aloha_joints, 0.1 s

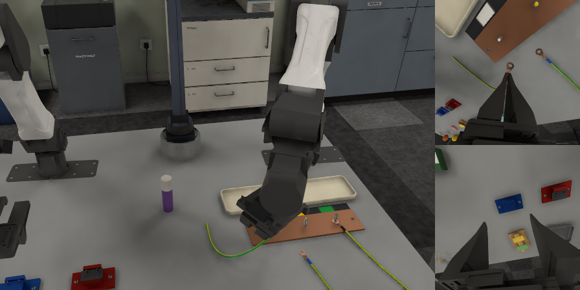R joints 0 27 73 82 89 -1, 399 -296 115, -4 2 -100, -3 100 2, 75. L joints 23 23 91 64 79 -25, 365 153 58, -5 -19 -98, 74 65 -17, 4. Camera 907 -19 594, -84 10 -54, 12 99 1
[0.404, 0.399, 1.589, 1.124, 1.371, -0.435, 0.05, 0.006, 0.471, 1.271, 1.435, 1.555, -0.024, 1.00]

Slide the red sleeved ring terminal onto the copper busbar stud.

[0.434, 0.378, 1.627, 1.131, 1.381, -0.564, 0.00, 0.006, 0.471, 1.271, 1.435, 1.555, -0.024, 1.00]
